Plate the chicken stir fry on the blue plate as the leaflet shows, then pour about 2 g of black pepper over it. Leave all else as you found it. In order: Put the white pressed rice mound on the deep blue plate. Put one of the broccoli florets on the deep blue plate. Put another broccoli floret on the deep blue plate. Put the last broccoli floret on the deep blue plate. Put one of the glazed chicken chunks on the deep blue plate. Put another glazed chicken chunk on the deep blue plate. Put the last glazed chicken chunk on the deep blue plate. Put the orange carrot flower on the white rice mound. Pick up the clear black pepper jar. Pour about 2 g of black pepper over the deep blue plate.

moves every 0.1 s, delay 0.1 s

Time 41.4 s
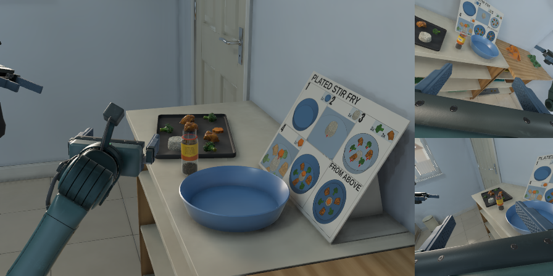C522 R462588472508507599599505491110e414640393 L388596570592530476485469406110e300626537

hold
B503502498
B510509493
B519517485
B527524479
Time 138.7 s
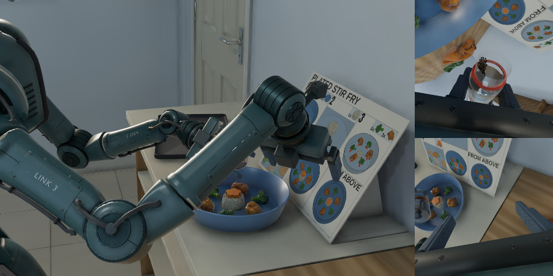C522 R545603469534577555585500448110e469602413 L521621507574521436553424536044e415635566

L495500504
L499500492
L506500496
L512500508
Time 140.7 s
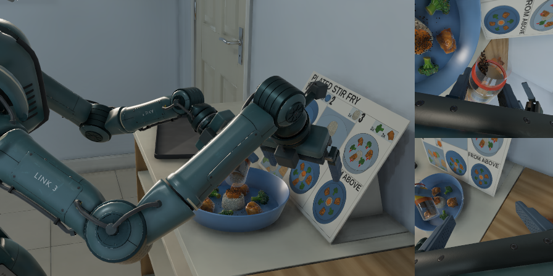C522 R545603469534577555585500448110e469602413 L524625515560561448549421464044e430617579

L503501509513506503500
L502501506509505503500
hold
L500500500502501500500
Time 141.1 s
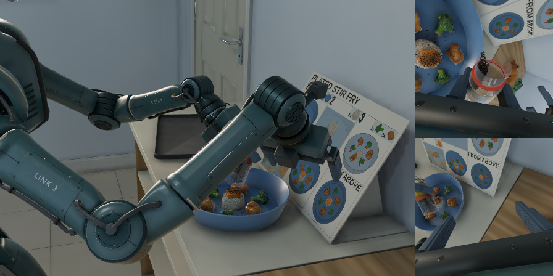C522 R545603469534577555585500448110e469602413 L525626518554569453548428450044e434612579

L499500500
hold
hold
hold
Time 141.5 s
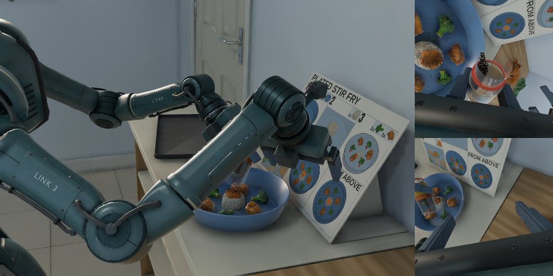C522 R545603469534577555585500448110e469602413 L525626518554570453548429449044e434612579

hold
hold
hold
hold
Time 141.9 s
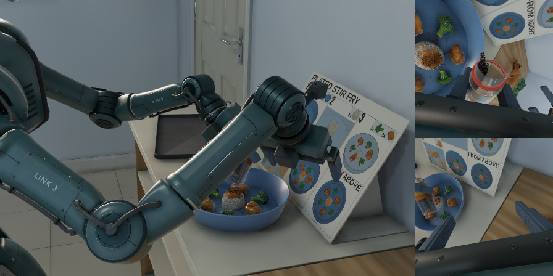C522 R545603469534577555585500448110e469602413 L525626518554570453548428449044e434612579

L497499506502501497500
L493498513504503494500
L489497521507506491500
L486497526509508489500
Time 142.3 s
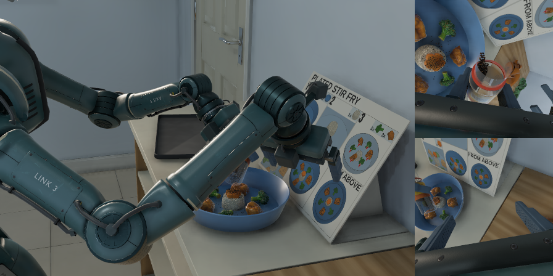C522 R545603469533577555585500448110e469602413 L522625523558568455540428443044e431613585

L484497529511508487500
L483497530512508487500
L484498530512507488500
L485499530512507488500
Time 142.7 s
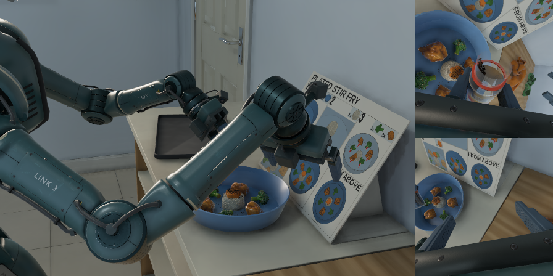C522 R545603469533577555585500448110e469603413 L515624535565564459520434428044e422614597

L484501530513507488500
L484501529513507488500
L484502529514506488500
L485502529514506489500
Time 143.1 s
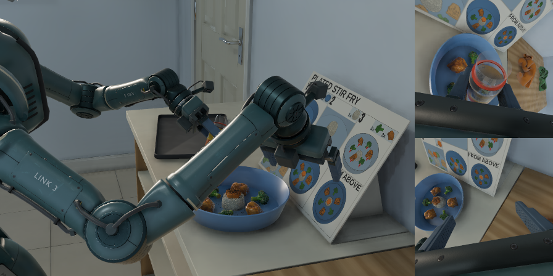C522 R545603469533577555585500448110e469603413 L509624547572560464502447415044e411613608

L485504529515506489500
L485504529514506490500
L484506529515505490500
L485505528515505490500
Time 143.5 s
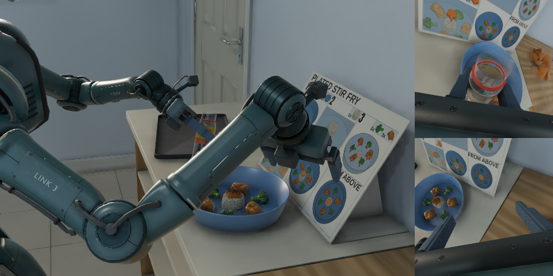C522 R545603469533577555585500448110e469603413 L502626560578556470487468406044e398610616

L485507528516505491500
L486509528516504492500
L487516526515504492500e473490512
L489523521512503493500e477494507
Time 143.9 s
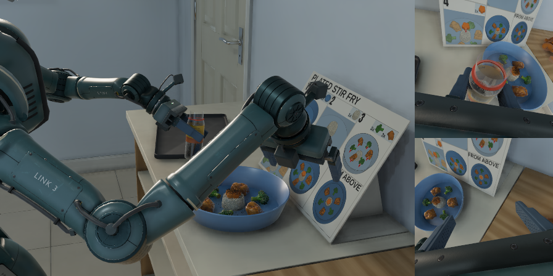C522 R545603469533577555585500448110e469603413 L497629570582552477479489403044e387606622

L493528513507502496500
L497528505503500499500
L500523501
L500515500500500500520
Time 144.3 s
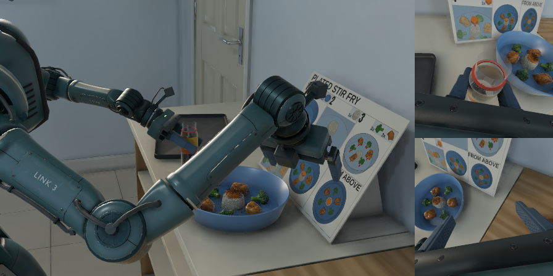C522 R545603469534577555585500448110e469602413 L494640575584550479476500403044e382609622

L500507500
hold
L500501500
hold
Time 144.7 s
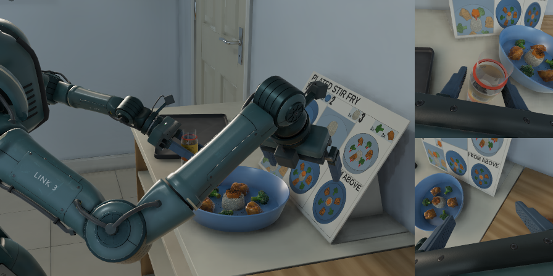C522 R545603469534577555585500448110e469602413 L494643575584550479476500403064e382609621

hold
hold
hold
hold
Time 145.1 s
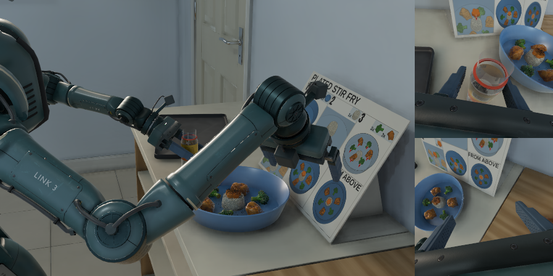C522 R545603469534577555585500448110e469602413 L494643575584550479476500403064e382609621

hold
L493496502500500501500
L485491504501500502500
L476487506501500503500
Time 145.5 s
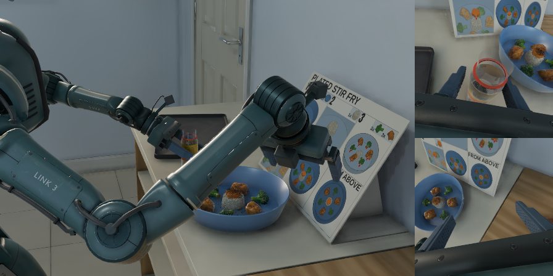C522 R545603469533577555585500448110e469602413 L492642575584551479476500403064e380607623

L472484506501500503526
L472479507501500504500
L475477506501500504500
L482479505501500503500
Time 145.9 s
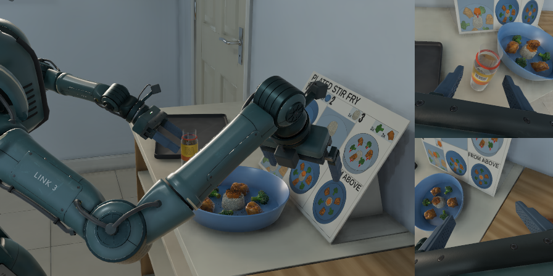C522 R545603469534577555585500448110e469602413 L481634578581555480476500403081e372597628

L489484503
L495491501500500501500
hold
hold
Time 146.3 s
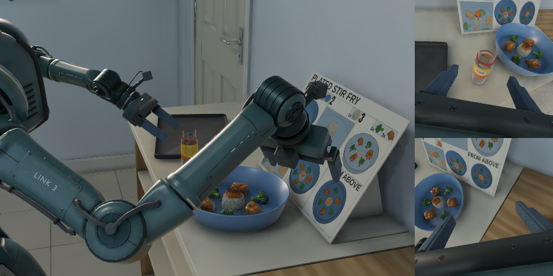C522 R545603469534577555585500448110e469602413 L477628579580557481476500403090e369592629

hold
hold
hold
hold
